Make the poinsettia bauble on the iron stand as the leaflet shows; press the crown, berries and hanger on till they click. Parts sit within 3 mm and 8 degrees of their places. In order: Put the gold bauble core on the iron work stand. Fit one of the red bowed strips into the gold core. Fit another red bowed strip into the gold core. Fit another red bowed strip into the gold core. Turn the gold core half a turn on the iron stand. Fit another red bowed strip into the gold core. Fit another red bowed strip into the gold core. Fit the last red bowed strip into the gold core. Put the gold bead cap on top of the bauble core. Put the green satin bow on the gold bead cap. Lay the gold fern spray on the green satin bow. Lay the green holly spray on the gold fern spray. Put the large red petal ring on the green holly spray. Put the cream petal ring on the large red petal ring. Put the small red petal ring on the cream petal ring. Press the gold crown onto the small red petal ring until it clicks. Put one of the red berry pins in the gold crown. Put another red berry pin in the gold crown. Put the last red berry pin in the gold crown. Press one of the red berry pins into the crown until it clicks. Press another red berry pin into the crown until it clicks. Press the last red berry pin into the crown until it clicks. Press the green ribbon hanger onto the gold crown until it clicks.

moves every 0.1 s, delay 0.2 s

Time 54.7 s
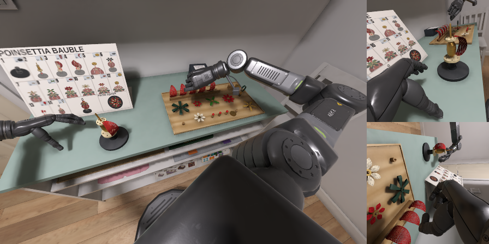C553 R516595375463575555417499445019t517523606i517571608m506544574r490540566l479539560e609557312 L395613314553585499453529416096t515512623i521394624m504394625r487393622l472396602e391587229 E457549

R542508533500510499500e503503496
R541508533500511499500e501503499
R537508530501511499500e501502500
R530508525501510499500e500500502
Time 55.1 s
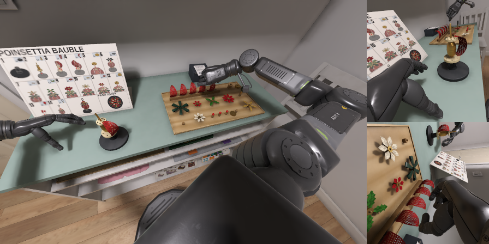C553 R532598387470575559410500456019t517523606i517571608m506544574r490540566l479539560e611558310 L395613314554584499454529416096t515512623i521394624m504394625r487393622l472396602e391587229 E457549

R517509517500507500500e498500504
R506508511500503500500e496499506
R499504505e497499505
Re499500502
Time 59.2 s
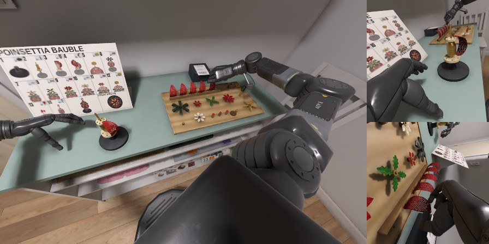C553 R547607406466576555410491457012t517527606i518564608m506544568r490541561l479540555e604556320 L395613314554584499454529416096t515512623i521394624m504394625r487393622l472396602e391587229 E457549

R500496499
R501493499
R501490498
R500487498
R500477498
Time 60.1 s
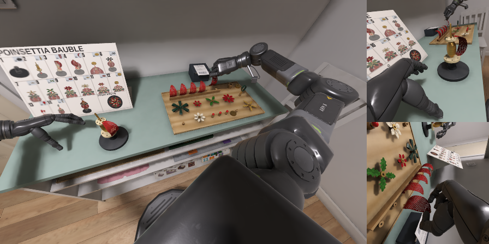C553 R547595405466576555410491457012t517527606i518564608m506544568r490541561l479540555e605556319 L395613314554584499454529416096t515512623i521394624m504394625r487393622l472396602e391587229 E457549

R471463472500503499500
R465471467500503500500e505506490
R462475464500503500500
R461480464500503499500
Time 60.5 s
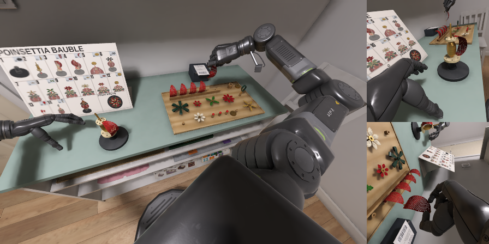C553 R538578397469577556409493460012t517527606i518564608m506544568r490541561l479540555e607556316 L395613314554584499454529416096t515512623i521394624m504394625r487393622l472396602e391587229 E457549

R460483463500503499500
R460484462500503500500
R460485461499503500500
R460488462499503500500
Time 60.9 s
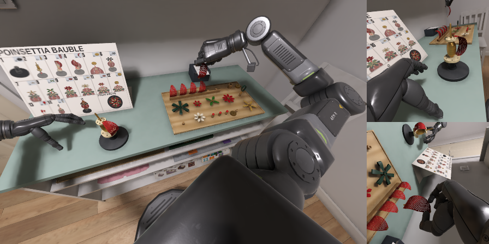C553 R522571383473577558407494465012t517527606i518564608m506544568r490541561l479540555e608557314 L395613314554584499454529416096t515512623i521394624m504394625r487393622l472396602e391587229 E457549

R459489462500503500500
R459490461500502499500
R459491461500502499500
R459492462499503500500
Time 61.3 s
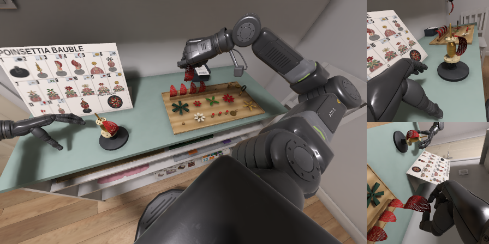C553 R506566368476577559405495469012t517527606i518564608m506544568r490541561l479540555e606554318 L395613314554584499453529416096t515512623i521394624m504394625r487393622l472396602e391587229 E457549

R459493461499503500500
R459495461500503500500e466482530
R459496461500503500500e460477531 Le501496501
R459497461499503500500e454475529
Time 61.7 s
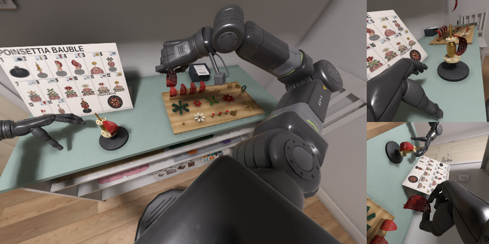C553 R489564352480578559404496472012t517527606i518564608m506544568r490541561l479540555e596550328 L395613314553584499453529416096t515512623i521394624m504394625r487393622l472396602e391587229 E457549

R459498461499503499500e447474529
R458499461500503499500e439473526
R459500461500503500500e434472519
R459504460500503500500
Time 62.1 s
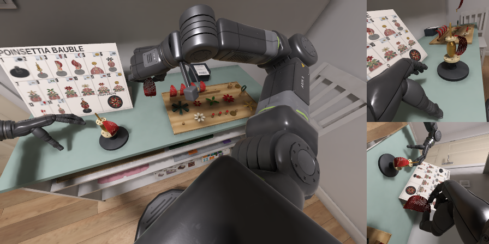C553 R472563337483578560403497477012t517527606i518564608m506544568r490541561l479540555e578540341 L395613314554584499454529416096t515512623i521394624m504394625r487393622l472396602e391587229 E457549

R460505461500503500500
R459507461500503499500
R460510462499503499500e427483495
R461514463499503499500
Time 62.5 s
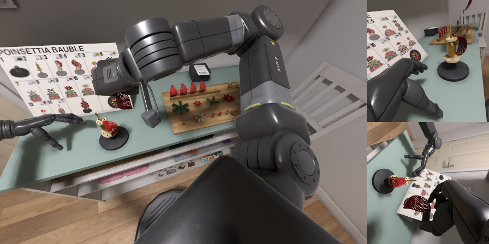C553 R455565322486579560402497481012t517527606i518564608m506544568r490541561l479540555e550529347 L395613314554584499454529416096t515512623i521394624m504394625r487393622l472396602e391587229 E457549

R463518464500503500500
R466526467500503500500
R470532471500502500500
R478539482500501500500e461518488
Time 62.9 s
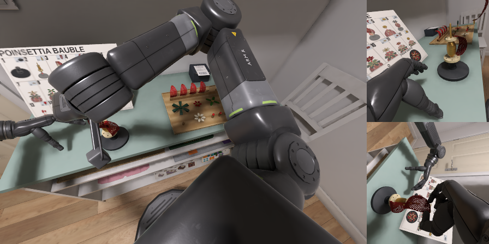C553 R439572307490579560401499486012t517527606i518564608m506544568r490541561l479540555e520525344 L395614314554584499454529416096t515512623i521394624m504394625r487393622l472396602e392587229 E457549

R487542495e478523496
R495535511e499521506
R499523522
R501511525
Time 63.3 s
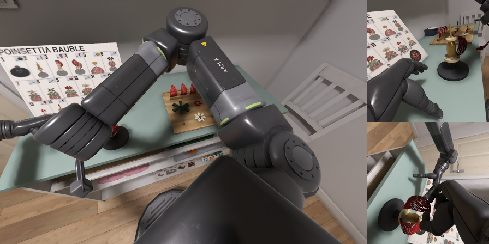C553 R431588301492579560401500488012t517527606i518564608m506544568r490541561l479540555e503531339 L395613314554584499454529416096t515512623i521394624m504394625r487393622l472396602e392587229 E457549

R501507522
R500502517
R499501513
R500500507
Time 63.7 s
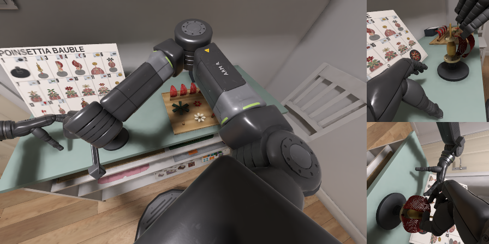C553 R430594310492579560401499488012t517527606i518564608m506544568r490541561l479540555e507537343 L395613314554584499454529416096t515512623i521394624m504394625r487393622l472396602e392587229 E457549

hold
hold
hold
hold
hold
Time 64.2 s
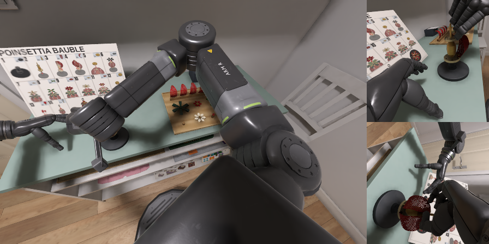C553 R430594314492579560401499488012t517527606i518564608m506544568r490541561l479540555e510538344 L395613314554584499454529416096t515512623i521394624m504394625r487393622l472396602e392587229 E457549

R502499500
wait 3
R501499499501501500500
R501499499503501500500
R501498499504500500500
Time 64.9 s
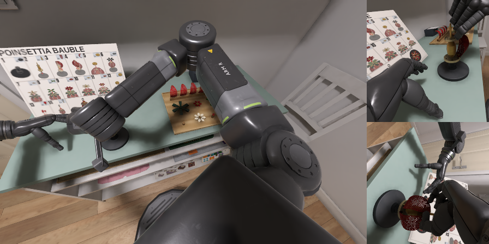C553 R430594314492579560401499487012t517527606i518564608m506544568r490541561l479540555e510538344 L395613314554584499454529416096t515512623i521394624m504394625r487393622l472396602e392587229 E457549

R502498499504500500500
R502499500
hold
hold
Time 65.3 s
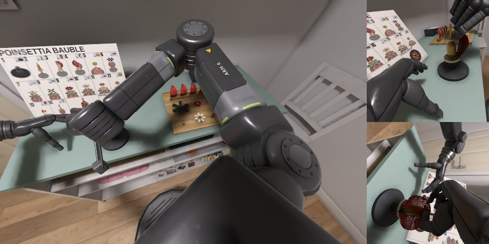C553 R430594314492576564401500488012t517527606i518564608m506544568r490541561l479540555e509537344 L395613314554584499454529416096t515512623i521394624m504394625r487393622l472396602e392587229 E457549

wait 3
R501500500
R501501500
R501503499
R501504499
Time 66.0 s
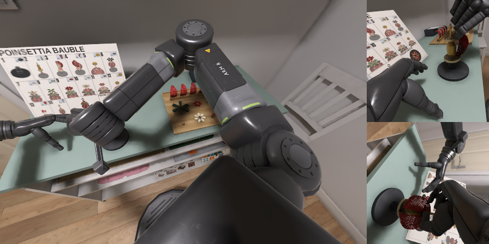C553 R430594314492576565401500488012t517527606i518564608m506544568r490541561l479540555e509537344 L395613314554584499454529416096t515512623i521394624m504394625r487393622l472396602e392587229 E457549

R501505499
R501504500
R501502500
hold
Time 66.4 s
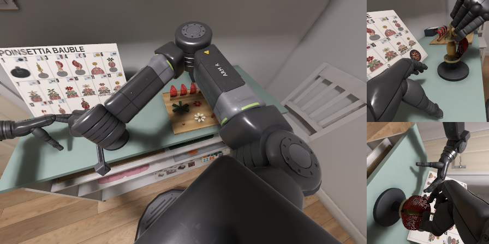C553 R430596314492576565401500488012t517527606i518564608m506544568r490541561l479540555e508538344 L395613314554584499454529416096t515512623i521394624m504394625r487393622l472396602e392587229 E457549

R501500499
hold
hold
hold
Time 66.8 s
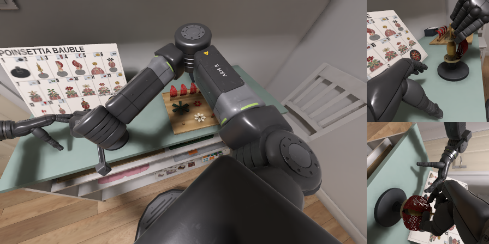C553 R430597314492576565401500488012t517527606i518564608m506544568r490541561l479540555e508539344 L395613314554584499454529416096t515512623i521394624m504394625r487393622l472396602e392587229 E457549

hold
Ri500499500
Rt500499500i500501500
hold
Rt500498500i500502500
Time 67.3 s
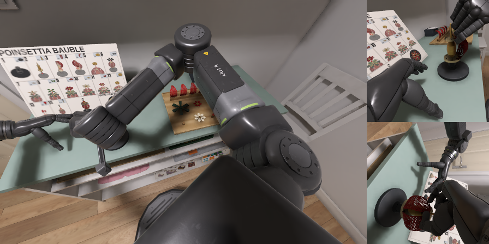C553 R430597314492576565401500488012t517527606i518564608m506544568r490541561l479540555e508539344 L395613314554584499454529416096t515512623i521394624m504394625r487393622l472396602e392587229 E457549

Rt500497500i500503500
Rt499496500i499506500m500500502r500500502l500499501
Rt500498500m500500504l500499502
Rm500500504r500499503l500499503
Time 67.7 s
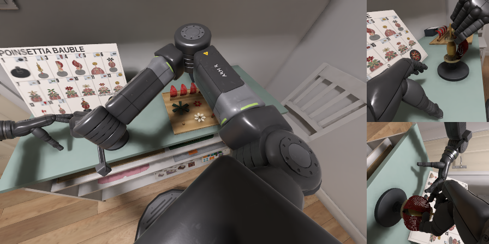C553 R430597314492576565401500488016t517524606i517567608m506544568r490541561l479540555e508539344 L395613314554584499454529416096t515512623i521394624m504394625r487393622l472396602e392587229 E457549

Rm500500503r500500502
Rm500500502r500500502l500500502
R502496498r500500502
R503493495m500500501
R503489492
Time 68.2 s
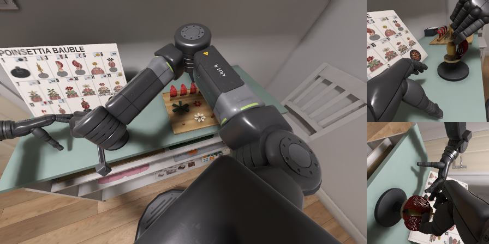C553 R430597314492576565401500488019t517523606i517571608m506543573r490541564l478539558e508539344 L395613314554584499454529416096t515512623i521394624m504394625r487393622l472396602e392587229 E457549

R503486490e495490495
R503480490e497484495
R504475492
R515476505
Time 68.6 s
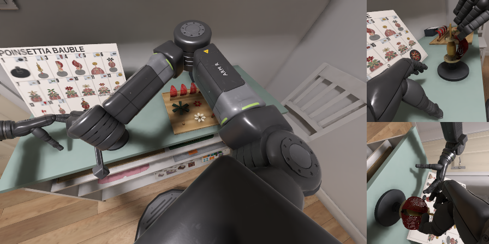C553 R431593311492576564401500488019t517523606i517571608m506543574r490540566l478539559e507537343 L395613314554584499454529416096t515512623i521394624m504394625r487393622l472396602e392587229 E457549

R529482520501499500500
R539489532500498500500
R543495535500497500500e569503515
R544499536500497500500
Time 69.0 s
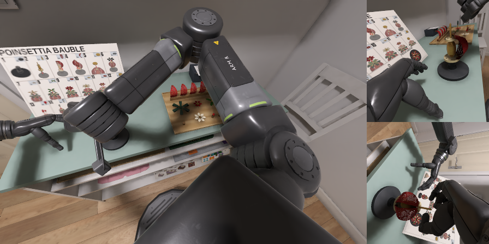C553 R437585313492576565401500488019t517523606i517571608m506543574r490540566l478539559e515531345 L395613314554584499454529416096t515512623i521394624m504394625r487393622l472396602e392587229 E457549

R544501536
R544503536500498500500
R544504535500498500500
R544505536500498500500e575519483
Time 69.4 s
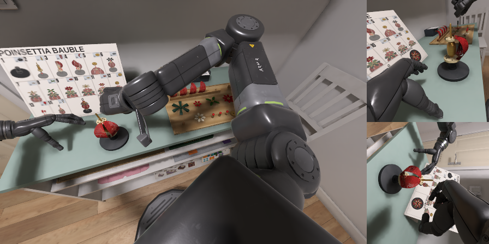C553 R454584328489576564401499484019t517523606i517571608m506543574r490540566l478539559e544534349 L395613314554584499454529416096t515512623i521394624m504394625r487393622l472396602e392587229 E457549

R543505535e569519477
R543505536500499500500e564521471
R543507535500498499500
R543507535
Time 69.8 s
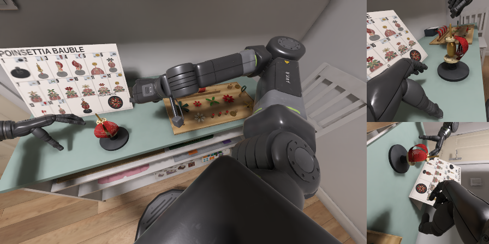C553 R472586343487576564402499481019t517523606i517571608m506543574r490540566l478539559e575543343 L395613314554584499454529416096t515512623i521394624m504394625r487393622l472396602e391587229 E457549

R542507535500498500500
R542508536501498500500
R543509535501498500500
R542509534501498499500e522514471
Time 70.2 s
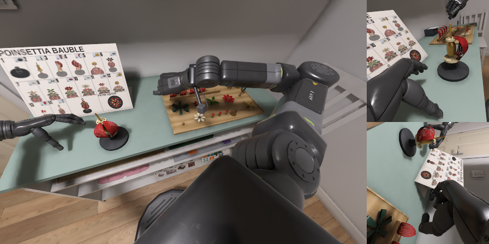C553 R490590358486576563402499478019t517523606i517571608m506543574r490540566l478539559e597552328 L395613314554584499454529416096t515512623i521394624m504394625r487393622l472396602e391587229 E457549

R542509534500498499500e518512476
R542509535500497500500e512510481
R542510535e509507485
R542510534501498499500e506505490
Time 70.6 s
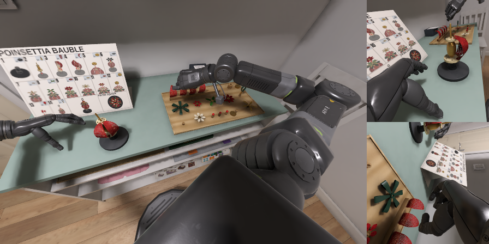C553 R505593371484576563403500476019t517523606i517571608m506543574r490540566l478539559e607558316 L395613315554584499454529416096t515512623i521394624m504394625r487393622l472396602e391587229 E457549

R541511533501497499500e503505494
R538511531e500504499
R532510528501498500500e498504502
R519510520500498499500
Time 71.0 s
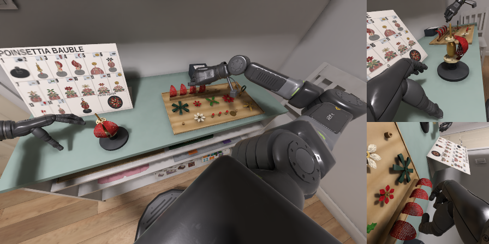C553 R525599387482576563404500472019t517523606i517571608m506543574r490540566l478539559e610560311 L395613314554584499454529416096t515512623i521394624m504394625r487393622l472396602e391587229 E457549

R508509513
R500506505
hold
hold
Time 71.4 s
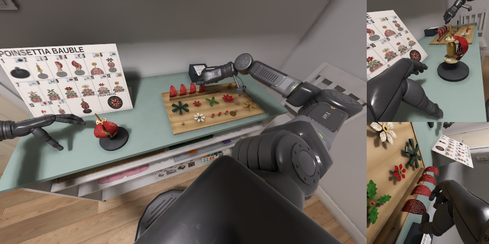C553 R533603396480576562405500470019t517523606i517571608m506543574r490540566l478539559e608561313 L394613314553585499453529416096t515512623i521394624m504394625r487393622l472396602e391587229 E457549

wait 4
R499498499
hold
R499498498
hold
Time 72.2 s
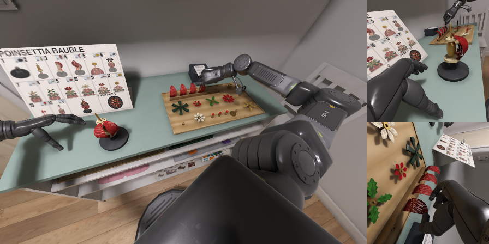C553 R533604397481576562405500470019t517523606i517571608m506543574r490540566l478539559e608561314 L394613314554584499454529416096t515512623i521394624m504394625r487393622l472396602e391587229 E457549

hold
R499501502t500498500i500502500
R498504504
R497505506501500500500
R497505506
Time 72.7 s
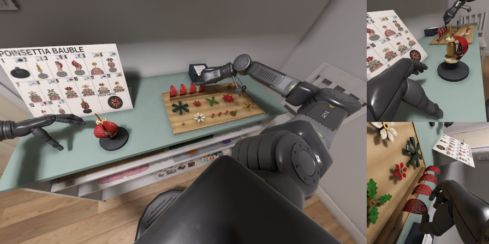C553 R533604397481576562405500470019t517523606i517571608m506543574r490540566l478539559e608561314 L395613314554584499454529416096t515512623i521394624m504394625r487393622l472396602e391587229 E457549

R498505505
R498504503
R499502501
hold
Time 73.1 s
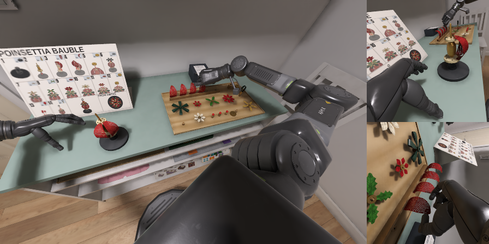C553 R532608400481576563405500470022t517521606i517573608m506543574r490540566l478539559e606560316 L395613314554584499454529416096t515512623i521394624m504394625r487393622l472396602e391587229 E457549

hold
hold
Rt500505500i500495500
R500498499
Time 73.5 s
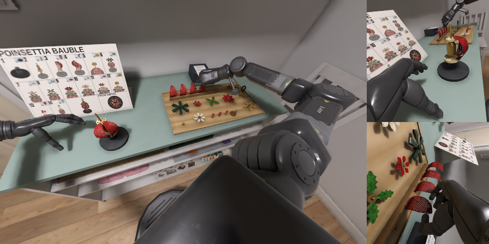C553 R532609401481575563405500470022t517521606i517573608m506543574r490540566l478539559e606559317 L395613314554584499454529416096t515512623i521394624m504394625r487393622l472396602e391587229 E457549

Ri500495500
Ri501495500
Ri501495500
Rt500498500i500499499
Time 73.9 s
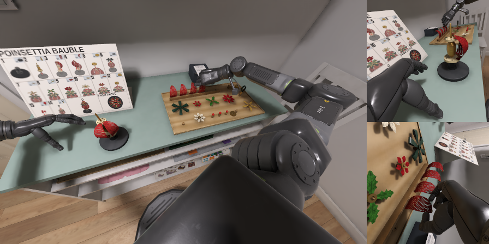C553 R532608401481575563405500470016t517525606i517568608m506543574r490540566l478539559e606559317 L395613314554584499454529416096t515512623i521394624m504394625r487393622l472396602e391587229 E457549

Rt500500499i500499498m500500499r500500499l501500499
Ri500499499m500500497r500500497l501500498
Rt500502500i500497500
R500497498m500500497r500500497l500500498
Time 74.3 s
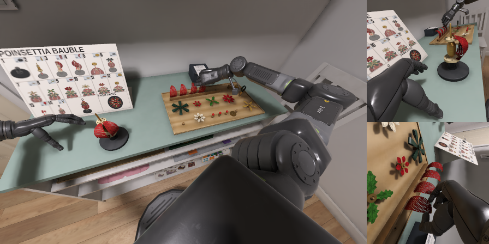C553 R532608401481575563405500470015t517524606i517566607m506543574r490540566l479539559e606559317 L395613314554584499454529416096t515512623i521394624m504394625r487393622l472396602e391587229 E457549

R500496498m500500497l500501498
Rt501502499i501497499r500501498
R500496499t500503499
hold
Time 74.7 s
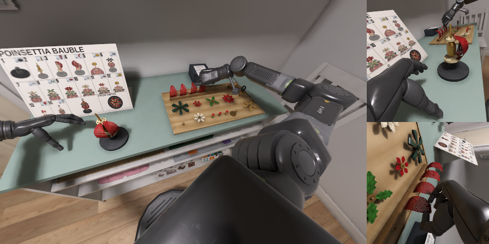C553 R532608401481575563405500470013t517526607i518564608m506544570r490540562l479540556e606559317 L395613314554584499454529416096t515512623i521394624m504394625r487393622l472396602e391587229 E457549

Ri500497499
Rt500501499
hold
hold
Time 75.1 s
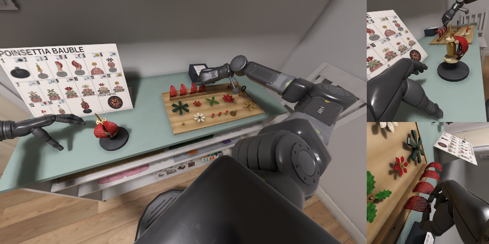C553 R532607401481575563405500470012t517527607i518565608m506544569r491541561l479540555e606559317 L395613314554584499454529416096t515512623i521394624m504394625r487393622l472396602e391587229 E457549

R500496499
R500493498
R500490498
R500486498
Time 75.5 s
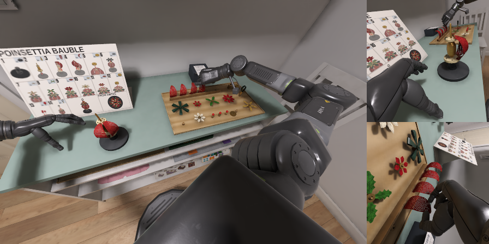C553 R532607401481575563405500470012t517527606i517565608m506544569r491541561l479540555e606559317 L395613314554584499454529416096t515512623i521394624m504394625r487393622l472396602e391587229 E457549

R500477499
R500467499
R499456498
R497448497
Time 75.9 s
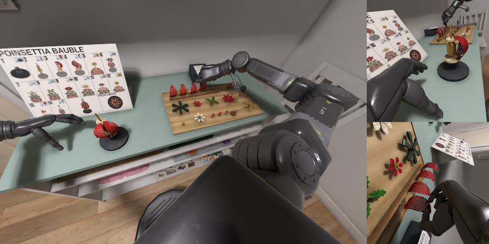C553 R532601401481575563405500470012t517527606i517565608m506544569r491541561l479540555e606559316 L395613314554584499454529416096t515512623i521394624m504394625r487393622l472396602e391587229 E457549

R491445495500502500500
R485446492500504500500
R477450488500507500500
R470454485500510500500
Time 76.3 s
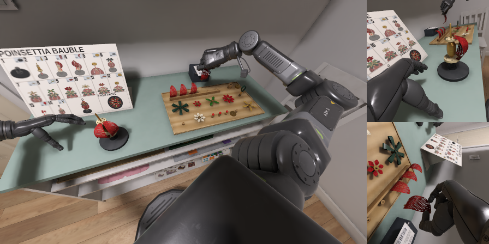C553 R530582400481575563404500471012t517527606i517565608m506544569r491541561l479540555e605558318 L394613314554584499454529416096t515512623i521394624m504394625r487393622l472396602e391587229 E457549

R463460482500512500500
R458466480500512500500
R455473478499512501500
R453477476499512501500
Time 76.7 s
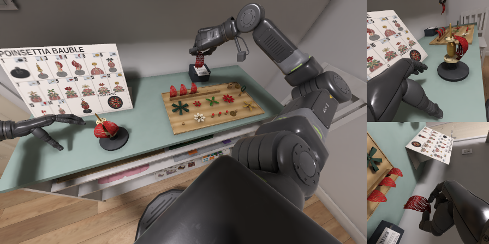C553 R519563395489575565401500483012t517527606i517565608m506544569r491541561l479540555e601553323 L394613314554584499454529416096t515512623i521394624m504394625r487393622l472396602e391587229 E457549

R451482474500512501500e471477523
R450485473500512500500e467472523 Le500501500
R451489473500512500500
R451493473500512500500
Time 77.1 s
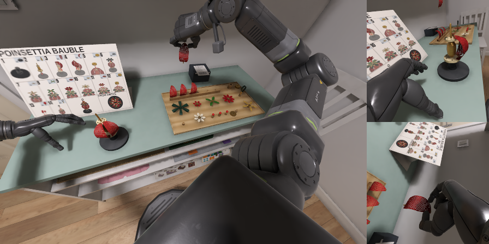C553 R500554386500576565400500501012t517527606i517565608m506544569r491541561l479540555e591546333 L394614315554584499454529416096t515512623i521394624m504394625r487393622l472396602e391587229 E457549

R449495473500512501500
R450498472500512501500
R451501471500512501500e442472512
R451503470500512501500e438472507
